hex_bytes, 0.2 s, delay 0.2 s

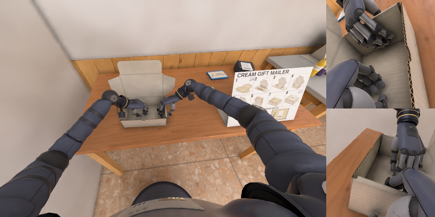R 11 559 406, -18 91 -38, -98 -19 0, 21, tips 15 29 124, 21 64 126, 4 67 126, -13 68 121, -28 70 109. L -136 574 417, 4 100 2, -89 4 -46, 10, tips 17 -45 118, 21 -72 124, 4 -68 123, -12 -75 121, -27 -77 109. Base. Head -7 51. Camera 1369, 0 77 63, 100 0 0

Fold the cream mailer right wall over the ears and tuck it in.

80B8067ED800800800FFF81E8B27888017907C58027C37E68017EC7FF7FE7E28008008008008008008008FD7FC8108058047EE8057FA7F2802800800800800800800800800800800800
